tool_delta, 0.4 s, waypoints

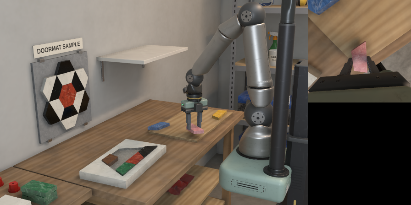R 167 579 1630, 0 100 0, 90 0 43, 44. Camera 1490, -1 28 96, 100 2 0

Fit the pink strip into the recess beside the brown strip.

R478359462500500530490
